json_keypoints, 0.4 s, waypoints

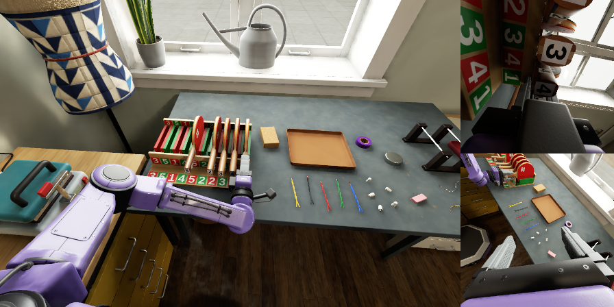R 445 -493 321, 53 60 -60, 85 -33 41, 94. L 600 57 87, 100 9 0, 0 0 100, 27. Camera 128 15 639, 67 13 -73, 20 -98 0
{"right": {"points": [382.2, -564.3, 393.0, 397.2, -473.7, 296.9, 493.8, -511.4, 344.1]}, "left": {"points": [480.8, 46.1, 86.4, 600.2, 57.0, 110.4, 600.4, 57.0, 63.1]}}

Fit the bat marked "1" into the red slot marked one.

{"right": {"points": [382.4, -563.8, 393.1, 397.4, -473.3, 297.0, 494.1, -511.0, 344.2]}, "left": {"points": [480.8, 45.3, 126.8, 600.3, 57.0, 145.4, 600.3, 56.9, 108.1]}}
